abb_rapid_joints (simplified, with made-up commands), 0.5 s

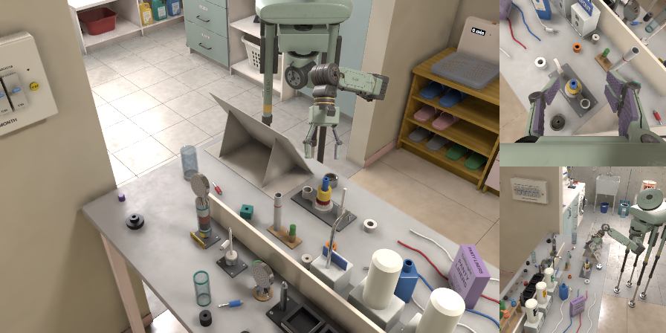R joints -49 100 62 94 104 88 -51, 863 14 1095, 63 -3 -78, 8 -99 10, 78. Torso joints 621. Base. Camera 1954 -187 1944, -77 -2 -64, -2 100 -1
MoveAbsJ [-49.0,100.1,62.1,93.8,104.4,88.4,-50.8], v10, fine, tool0;
g_MoveTo 77.9;
Set_torso [620.7];
Set_base [0.0,0.0,0.0];

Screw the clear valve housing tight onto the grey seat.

MoveAbsJ [-35.2,109.7,57.5,71.5,91.0,99.4,-59.9], v300, fine, tool0;
Set_base [0.0,-0.2,0.0];
